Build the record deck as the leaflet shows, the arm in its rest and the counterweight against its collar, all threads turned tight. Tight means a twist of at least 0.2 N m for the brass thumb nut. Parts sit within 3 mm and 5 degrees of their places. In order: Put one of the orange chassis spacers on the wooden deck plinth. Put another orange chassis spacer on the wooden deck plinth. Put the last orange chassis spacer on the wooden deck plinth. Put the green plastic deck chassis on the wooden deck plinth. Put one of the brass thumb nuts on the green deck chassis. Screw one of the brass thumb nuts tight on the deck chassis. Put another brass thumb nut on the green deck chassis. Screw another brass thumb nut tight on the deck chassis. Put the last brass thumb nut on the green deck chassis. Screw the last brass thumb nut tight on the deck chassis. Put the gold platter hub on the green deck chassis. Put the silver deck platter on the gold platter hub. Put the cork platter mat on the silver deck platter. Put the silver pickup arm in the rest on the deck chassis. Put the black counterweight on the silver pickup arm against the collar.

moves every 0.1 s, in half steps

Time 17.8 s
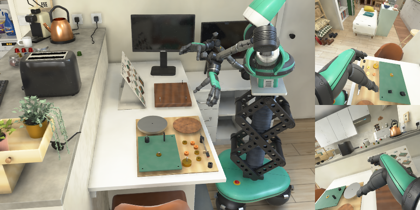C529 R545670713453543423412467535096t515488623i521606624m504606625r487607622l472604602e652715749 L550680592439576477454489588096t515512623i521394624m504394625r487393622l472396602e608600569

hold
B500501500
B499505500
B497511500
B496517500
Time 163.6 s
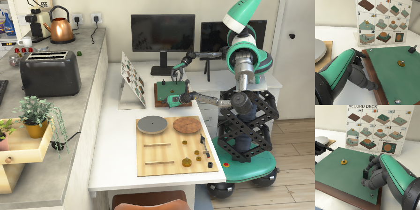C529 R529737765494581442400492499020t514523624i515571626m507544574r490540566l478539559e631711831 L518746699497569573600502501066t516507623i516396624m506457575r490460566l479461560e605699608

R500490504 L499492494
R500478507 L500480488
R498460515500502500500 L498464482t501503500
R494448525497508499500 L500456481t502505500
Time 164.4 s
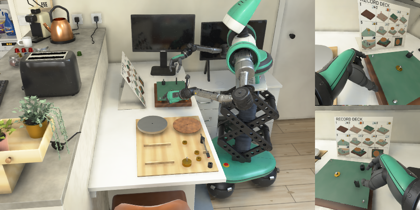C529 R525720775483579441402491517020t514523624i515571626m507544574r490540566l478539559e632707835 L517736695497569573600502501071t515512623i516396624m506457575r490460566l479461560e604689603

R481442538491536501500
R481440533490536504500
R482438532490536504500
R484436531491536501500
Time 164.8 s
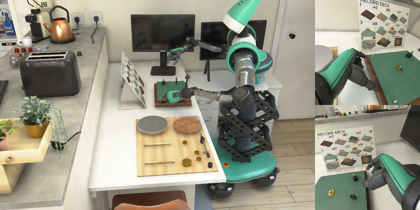C529 R520707783466574442410491543020t514523624i515571626m507544574r490540566l478539559e630708834 L517736695497569573600502501071t515512623i516396624m506457575r490460566l479461560e604689603

R483436529491536501500
R483438529492536503500
R483438529492534503500
R482438532491534501500e456490494
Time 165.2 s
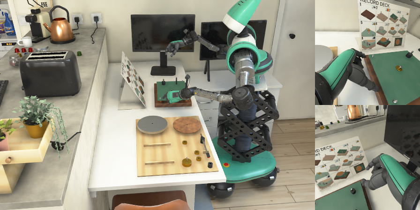C529 R516694790450570449424494565020t514523624i515571626m507544574r490540566l478539559e623708832 L517736695497569573600502501071t515512623i516396624m506457575r490460566l479461560e604689603

R481440533491536501500e453486492
R479442534492536503500e450486488 L500500500
R477450535492534503500
R477462535492530503500
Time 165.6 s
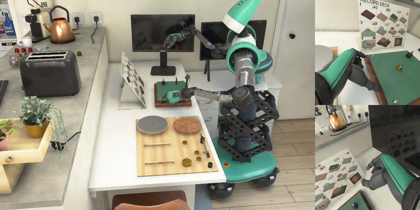C529 R511681798437566459444498583020t514523624i515571626m507544574r490540566l478539559e613705830 L517736695497569573600502501071t515512623i516396624m506457575r490460566l479461560e604689603

R483474529494522501500
R488486519497514499500
R495494510
hold
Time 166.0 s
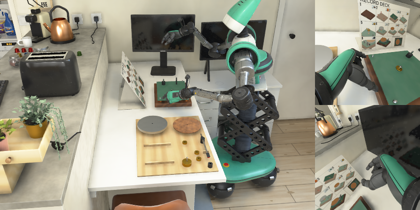C529 R508678803432565465454500589020t514523624i515571626m507544574r490540566l478539559e609703829 L517736695497569573600502501071t515512623i516396624m506457575r490460566l479461560e604689603

hold
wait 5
Li501498500m500500503
Li503498500m499496520
Li506499500m499475542
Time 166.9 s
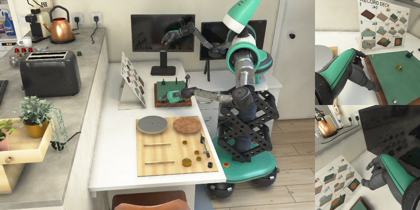C529 R508678803432565465454500589020t514523624i515571626m507544574r490540566l478539559e609703829 L517736695497569573600502501071t515512623i517395624m506457580r490460566l479461560e604689603

Li507500500m500451545
Lm501442530
Lm501461511
Li501496499m501480501
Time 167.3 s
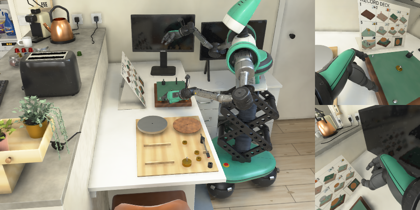C529 R508678803432565465454500589020t514523624i515571626m507544574r490540566l478539559e609703829 L517736695497569573600502501096t515512623i523399626m506400626r490460566l479461560e604689603

hold
L500498500t500498501i501500500m500501500
L500490496497498499500t500493501i500507500m500509499
L497480488496496498500t500489501i500512500m500511499
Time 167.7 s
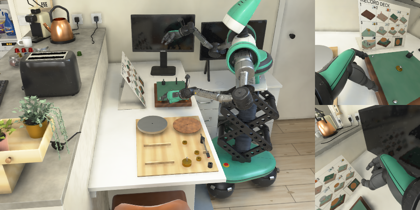C529 R508678803432565465454500589020t514523624i515571626m507544574r490540566l478539559e609703829 L517735695497569572600502502096t515510624i524399626m506398626r490460566l479461560e604688603

L496462474493494497500t500487501m500511500
L496446463491490496500i500509499m500512500
L499438449490488495500i500512500m500513500e531482490
L501434433487486494500t500497498i500513500m500512500e550516497
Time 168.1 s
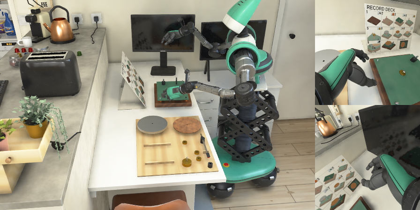C529 R508678803432565465454500589020t514523624i515571626m507544574r490540566l478539559e609703829 L516725687494574568600500508068t515497625i523413625m506414625r490460566l479461560e607682600

L505438417486486492500t500492499i500513500m500512500e556528503
L509446408485484491500t500490499i500505500m500505500
L510454402485484491500t500489500i500505500m500505500
L512462398485484491500t500498500i500500501m500501500
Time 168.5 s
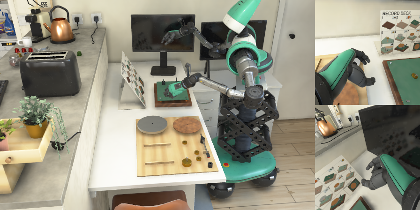C529 R508678803432565465454500589020t514523624i515571626m507544574r490540566l478539559e609703829 L517714668491581558598496520049t515487624i524424625m506423625r490460566l479461560e618688601

R500500500 L514468397483484492500t500493500i500505500m500505499r500500499l500500499
L517476395483484492500t500499500i500501500m500501500r500500499l501500500
L519482394485484491500t500495500i500502499m500502500r499500500l501500500e529506505
L521488393485484491500t500496500i500502500m500501500r500500501l500500501e528502504
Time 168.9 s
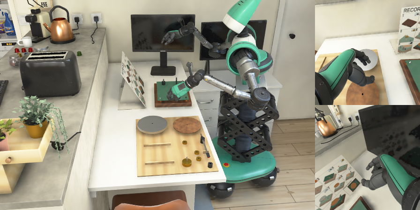C529 R508678803432565465454500589020t514523624i515571626m507544574r490540566l478539559e609703829 L520708648489587549595494531042t515483624i524427625m506427625r490460566l479461559e626691603

L522494395483484492500t501484498i499508499m500507499r500500498l500500498
L524500394483484492500t500498500i500499500m500500501r501500500l500500501
L526506394482484490500l500500501
L529510395482482490500i501495501m500496501r500500501l500500501
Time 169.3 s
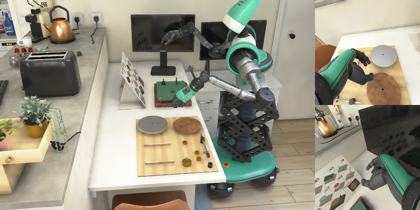C529 R508678803432565465454500589020t514523624i515571626m507544574r490540566l478539559e609703829 L525708623490593535590493544033t515477624i523428625m506428625r491460566l479461560e631692604

L530516397483482492500e526498505
L531524398485482491500e526496505
L533532402485484491500e525498506
L534536406483484492500
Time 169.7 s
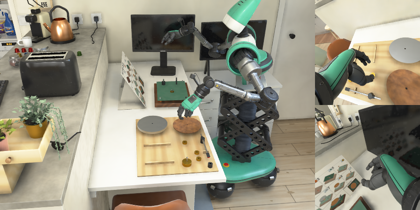C529 R508678803432564465454500589020t514523624i515571626m507544574r490540566l478539559e609703829 L531713601492597524583493556038t515480624i524427626m506427626r490460566l479461560e636692605

L535548412481482493500
L534556418483482492500
L536568429483482492500
L533574440483484492500
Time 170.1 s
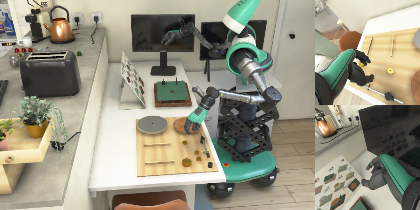C529 R508678803432565465454500589020t514523624i515571626m507544574r490540566l478539559e609703829 L538724582495599511575496567038t515480624i524427626m506427626r490460566l479461560e642693607

L531578455483484492500e520502509
L526574470486486492500e514502508
L518556484490490495500e509504506
L510536494494494499500
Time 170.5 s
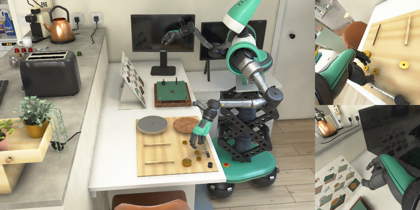C529 R508678803432565465454500589020t514523624i515571626m507544574r490540566l478539559e609703829 L544739574500600501568499574038t515480624i524427626m506427626r490460566l479461560e645694609

L504518500497498499500
hold
hold
hold
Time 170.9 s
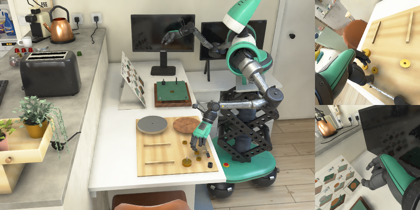C529 R508678803432565465454500589020t514523624i515571626m507544574r490540566l478539559e609703829 L544742574500600500567500574038t515480624i524427626m506427626r490460566l479461560e645695609

L499510498
L497524499
L496534500
L497536499
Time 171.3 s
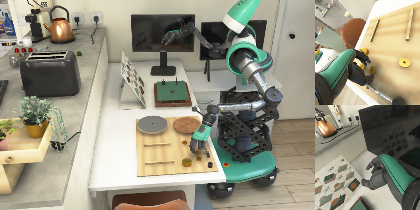C529 R508678803432565465454500589020t514523624i515571626m507544574r490540566l478539559e609703829 L544747574500600500567500574038t515480624i524427626m506427626r490460566l479461560e644696610

L499532498
L500522500
L501510502
hold
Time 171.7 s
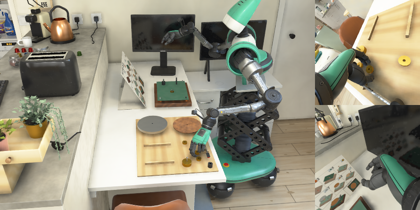C529 R508678803432565465454500589020t514523624i515571626m507544574r490540566l478539559e609703829 L543751574500600500567500574038t515480624i524427626m506427626r490460566l479461560e644697610

L500500500
Lt500497500i500504500m500503500
Lt500491500i500510500m500509500
Lt500488500i500513500m500512500
Lt500498499i500502499m500501499
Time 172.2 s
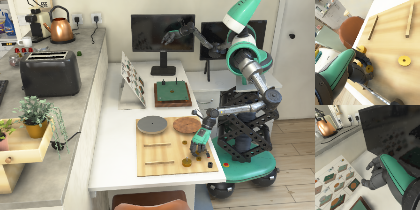C529 R508678803432565465454500589020t514523624i515571626m507544574r490540566l478539559e609703829 L543751574500600500567500574021t515472625i524436626m506436626r490460566l479461560e644697610

Lt501493498i499504498m500503498r500500499l500500499
Lt501487496i498506497m500505497r500500497l501500497
L500498500t502483496i499509498m500508498
L500494500t501485496r500500497
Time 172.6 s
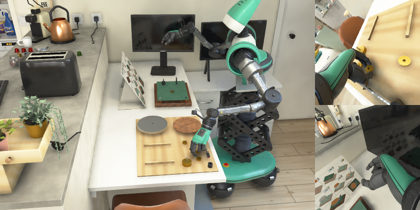C529 R508678803432565465454500589020t514523624i515571626m507544574r490540566l478539559e609703829 L543751574500600500567500574019t515470624i524436625m506436625r490460563l479461557e644697610

L500486500t501488497i499507498m500505498r500500497l501500497
L500476500t500492498i499506498m500504498
L500470500r500500497e503486493
L501472502t501491498r500500497l500500498
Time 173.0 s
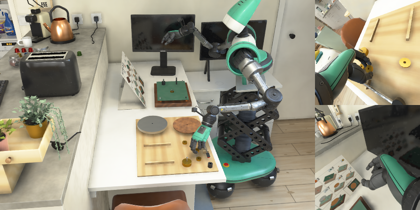C529 R508678803432565465454500589020t514523624i515571626m507544574r490540566l478539559e609703829 L543746574500600500567500574020t515471624i524436625m507436624r490460560l479461555e644696610

L500474500i499505499l500500498
hold
L500494500r500499498l500499498
hold
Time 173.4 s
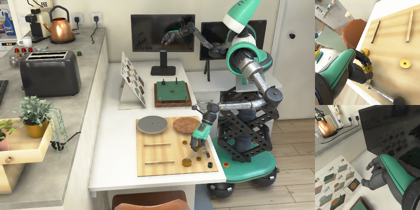C529 R508678803432565465454500589020t514523624i515571626m507544574r490540566l478539559e609703829 L543744574500600500567500574020t515471624i524436625m507436624r491460558l479460552e644695609

hold
R500498500 L500498500t501490497r499499499l500499499
R502484499e495506480 L500488500e496524517
R503466501499502503500e490504454 L500470500e489538532
R503450501e490494442 L500456500499500503500r500498499l500499500e485532537
